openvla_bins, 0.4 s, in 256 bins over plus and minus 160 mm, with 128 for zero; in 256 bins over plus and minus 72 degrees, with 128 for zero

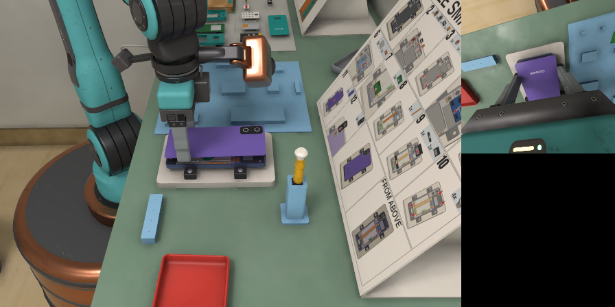R -73 -27 715, 3 75 66, 2 -66 75, 75. Camera 1364, -3 -75 -66

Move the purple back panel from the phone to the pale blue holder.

131 125 131 128 128 128 163
